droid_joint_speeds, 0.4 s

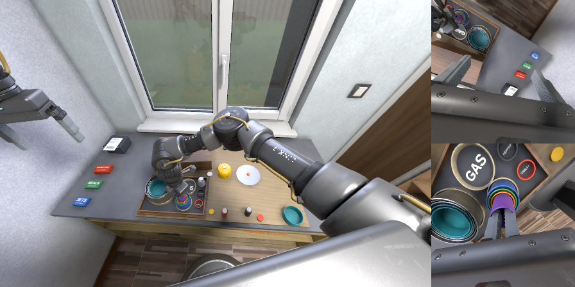R joints 83 -15 -113 75 -68 -1 52, 449 78 135, 0 0 -100, -78 -63 0, 8. L joints 146 37 -130 108 -76 39 150, 470 330 521, 0 0 -100, 0 100 0, 110. Torso joints 841. Base. Camera 129 -18 777, 68 -15 -72, -22 -98 0

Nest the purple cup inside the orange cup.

[-0.17, -0.06, -0.21, -0.23, 0.20, -0.02, -0.12, 0.91, 0.00, 0.00, 0.00, 0.00, 0.00, 0.00, 0.01, 0.00, 0.000, 0.000, 0.000, 0.000]
